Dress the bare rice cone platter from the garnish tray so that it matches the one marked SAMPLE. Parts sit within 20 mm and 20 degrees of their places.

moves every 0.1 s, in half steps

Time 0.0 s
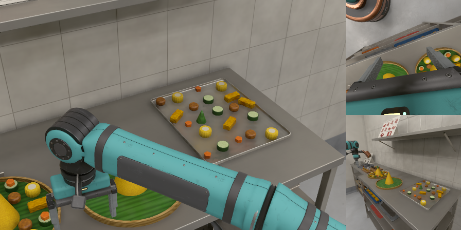C536 R456697426500600500407500463110

R503498498
B504498500
B513493500
B527485500
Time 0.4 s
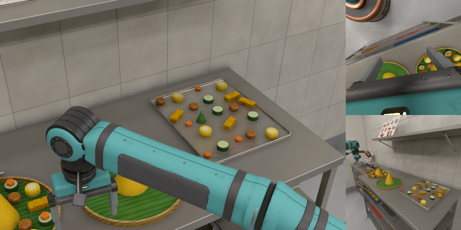C536 R457697429500600500407500463110

R504498505 B540478500
B549473501
B553471501
B554470501
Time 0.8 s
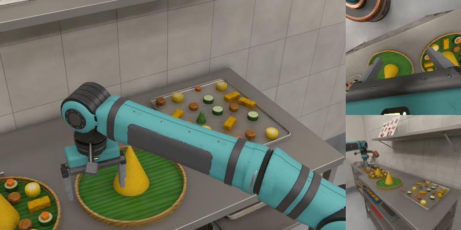C536 R459698452500600500407500463110

R502496496 B550472500
B543476500
B532482500
B519490500
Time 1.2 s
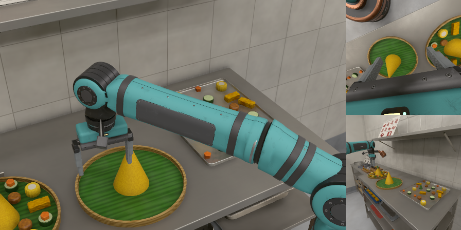C536 R462697471500600500407500463110

hold
hold
hold
hold
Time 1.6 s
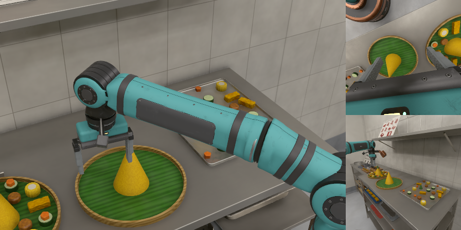C536 R462697471500600500407500463110

hold
hold
hold
R517504513500512500460
R533510528500524500460
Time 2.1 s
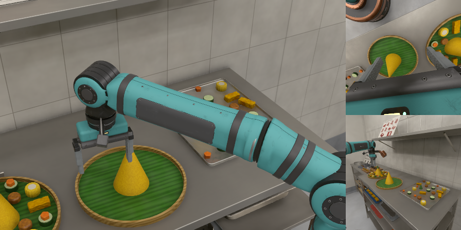C536 R462697471500600500407500463110

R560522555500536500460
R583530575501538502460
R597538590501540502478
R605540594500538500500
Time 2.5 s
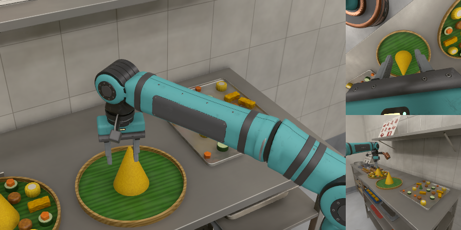C536 R474702482500600500401499485048

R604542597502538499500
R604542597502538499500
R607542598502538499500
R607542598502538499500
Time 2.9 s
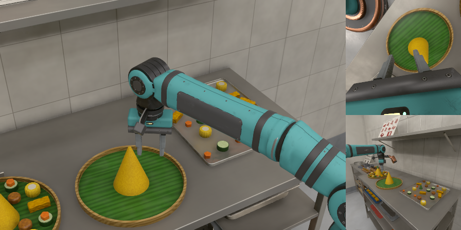C536 R491710498499600499400499507048

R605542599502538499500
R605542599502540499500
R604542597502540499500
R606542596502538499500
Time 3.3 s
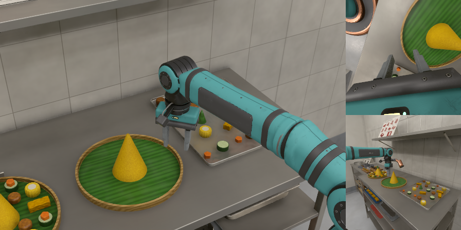C536 R508717515499600499404499529048

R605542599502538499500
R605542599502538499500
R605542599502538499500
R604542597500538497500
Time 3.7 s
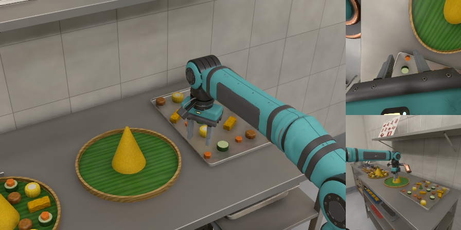C536 R525724531499600499413499550048

R604542597502538496500
R605542599502538496500
R605542599502538499500
R605542599502538499500
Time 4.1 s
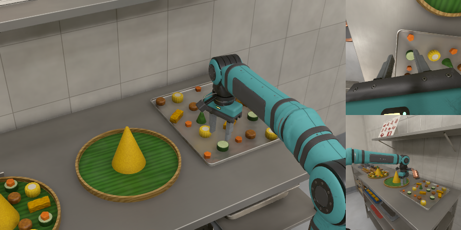C536 R543732547500600500426500568048

R604544597502540499500
R603544598502540499500
R599540594502540499500
R591536587502538499500
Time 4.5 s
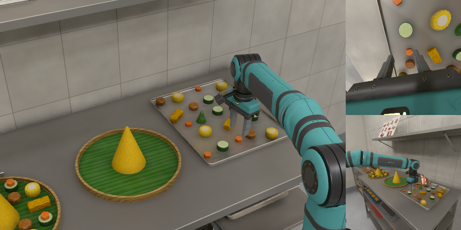C536 R560739563499600500444500583048

R573528568500538497500
R550520548500536497500
R527510527500526497500
hold
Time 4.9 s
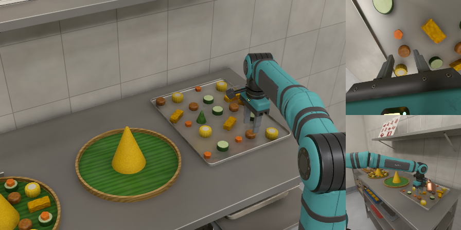C536 R570743573500600500462500592048

hold
hold
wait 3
R499496496
hold
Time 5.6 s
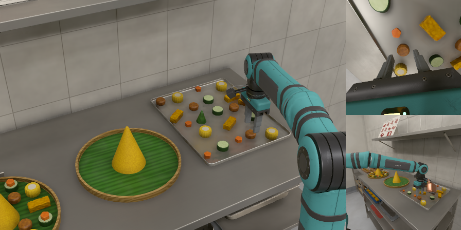C536 R570744573500600500464500593048

hold
R500512497
R502526499
R502540499
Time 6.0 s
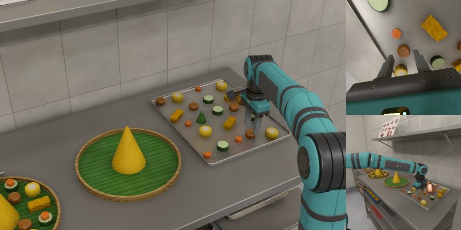C536 R570746573500600500464500593048

R502540499501500502497
R500532497
R500522497
R500510497500500500497
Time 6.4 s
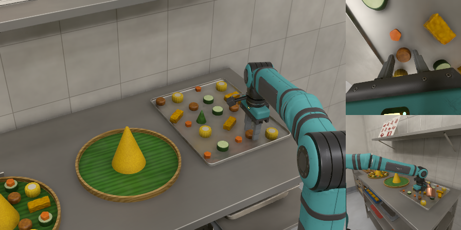C536 R571752573500600500464500593042

R499502498
R499498498500500500497
hold
R500496497500500500497
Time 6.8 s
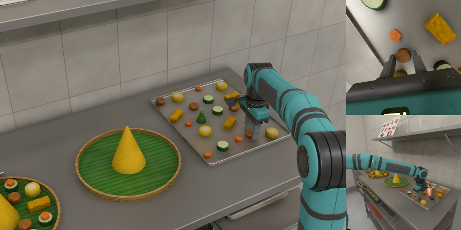C536 R571752573500600500464500593036

hold
R500498497500500500497
R499498498
hold
hold
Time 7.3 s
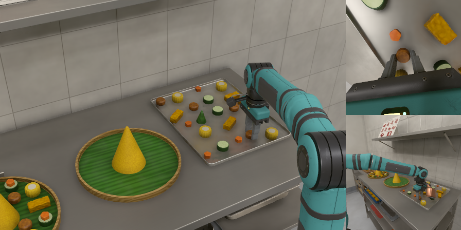C536 R571752573500600500464500593034

R499498498500500500497
R499498498502500499496
hold
hold
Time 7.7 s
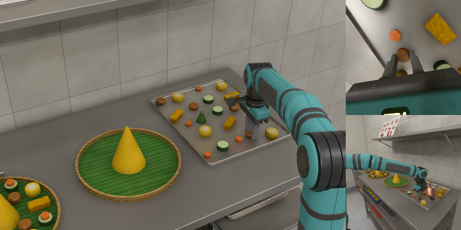C536 R571752573500600500463500593031

R500498497500500500500
R500494497
R500480497
R498462497
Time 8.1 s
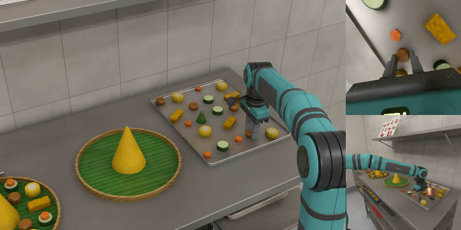C536 R571751573500600500463500593030

R486438491
R469422481
R439428465
R412442451
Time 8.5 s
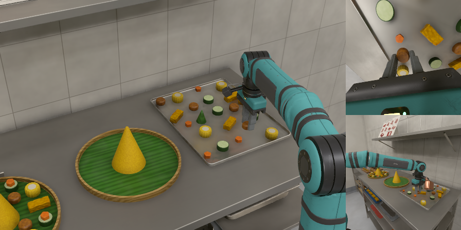C536 R565740570500600500464500593030

R390464439
R381478436
R380488435
R380490435
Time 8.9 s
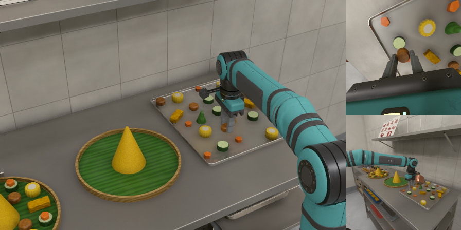C536 R545736560501600501464500593030

R380492435
R380494435
R380496435
R380496435
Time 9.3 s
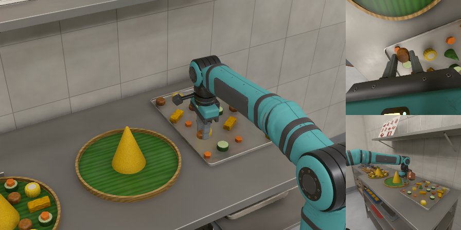C536 R525735549501600501464500593030

R380496435
R380496435
R380496435
R382500435
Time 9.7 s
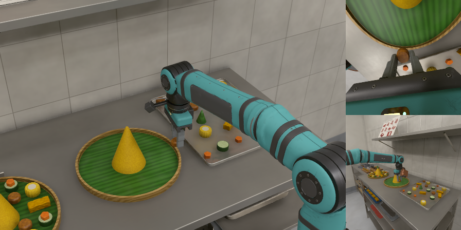C536 R505735539501600501464500593030

R390506439
R404514447
R433522463
R463526480
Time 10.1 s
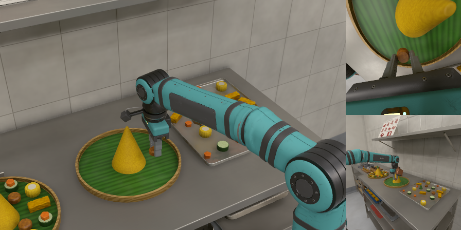C536 R490738531501600501464500593030

R487520492
hold
hold
hold
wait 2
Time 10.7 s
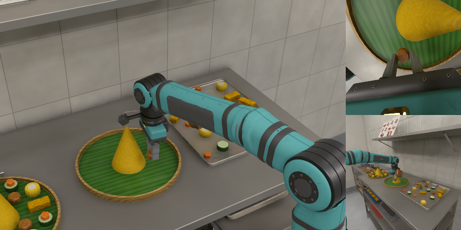C536 R489740531500600500463500593030

hold
R504498499
hold
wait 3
R503514500
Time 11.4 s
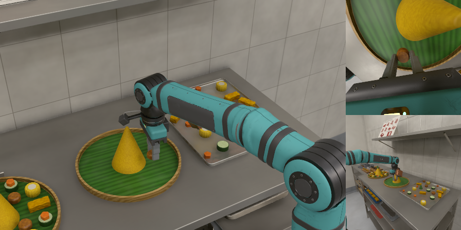C536 R489740531500600500463500593030

R501530502
R501548502
R501552502
R503544500
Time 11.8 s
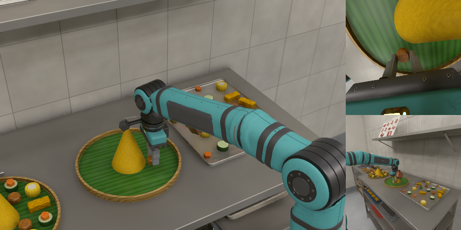C536 R489746531500600500463500593030

R503532498
R502516499
hold
hold
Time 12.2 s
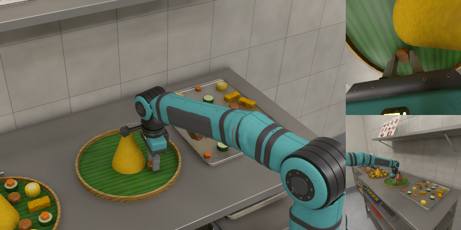C536 R489751531500600500463500593030

hold
hold
R502498499500500500514
hold
hold
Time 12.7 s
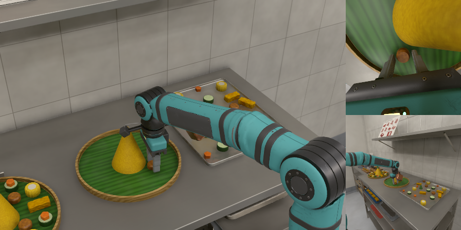C536 R489751531500600500463500593044

hold
R503488498
R503470498
R510446507
R520426520500498500500
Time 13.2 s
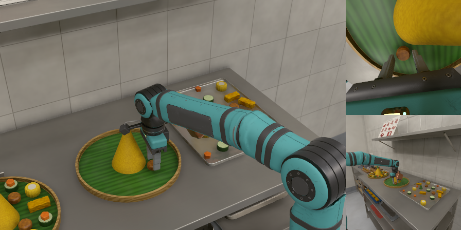C536 R489748531500600500463500593044

R540426545500496500504
R563442568500494500500
R581464589500494500500
R589480601500494500500
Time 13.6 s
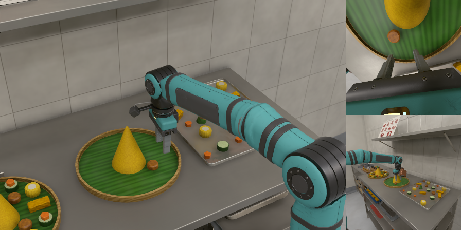C536 R498737541500600500461500592048

R593490605500494500500
R593494605
R594498604502496499500
R594500604502496499500
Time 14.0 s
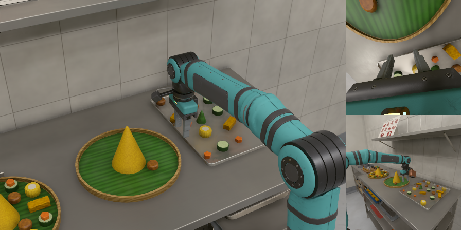C536 R513736559500600500458500591048

R594502604502494499500
R593500605
R593502605502494499500
R593502605502494499500
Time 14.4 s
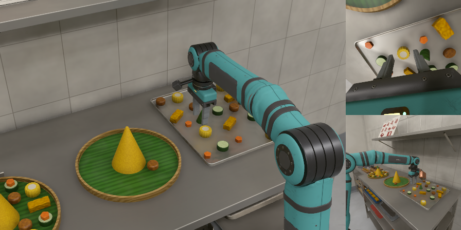C536 R529737576500600500455500589048

R593502605
R593502605500494500500
R593504605
R593506605500494500500
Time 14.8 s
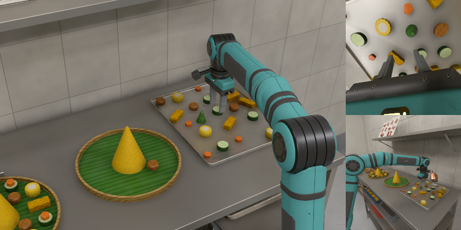C536 R544737594500600499452501588048

R589510601
R582514591502494499500
R565520571
R540526545502494499500
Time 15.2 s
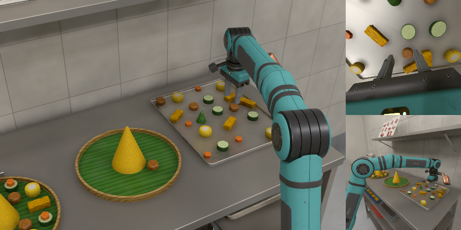C536 R558740610500600499450501586048

R518524521
R506514505
hold
hold
